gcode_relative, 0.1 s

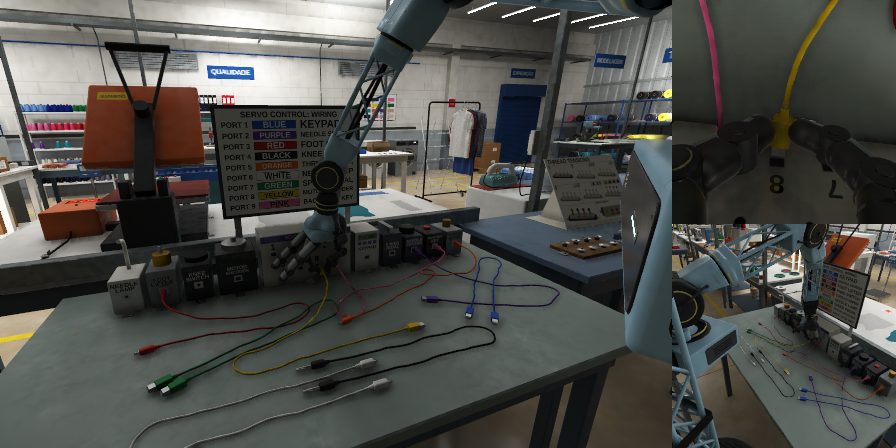R 767 -209 60, 18 -6 -98, 40 91 2, 9, tips 0 -19 175, 30 124 157, 0 13 176, -30 126 156. Camera 196 412 451, 61 -73 -30, -77 -64 -1

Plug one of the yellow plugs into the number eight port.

G91 G1 X1.0 Y-0.2 Z-0.3 A-0.5 B0.3 C0.0 S0.0
